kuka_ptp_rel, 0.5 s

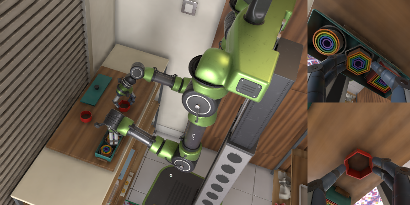R joints -17 4 97 23 -71 140, 509 -60 896, -1 -2 -100, -57 -82 2, 56, tips 0 -36 145, 12 36 146, -12 36 147. L joints 2 -8 110 32 -78 127, 449 161 900, -2 1 -100, 62 -79 -2, 54, tips 0 36 145, 12 -35 147, -12 -35 147. Torso joints 721. Base. Camera 5 901 2162, 22 -62 -75, -89 -44 11

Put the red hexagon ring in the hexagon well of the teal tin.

R: PTP_REL {A1 -1.37, A2 1.01, A3 5.83, A4 -1.15, A5 -5.97, A6 3.63}
R: GRIP(40.5)
L: PTP_REL {A1 0.86, A2 1.80, A3 3.08, A4 -0.93, A5 -3.62, A6 3.52}
L: GRIP(67.0)
L: SET_thumb({thumb_x 0.0, thumb_y 7.7, thumb_z 0.0})
L: SET_index({index_x 0.0, index_y -7.3, index_z -0.1})
L: SET_middle({middle_x 0.0, middle_y -6.6, middle_z 0.0})
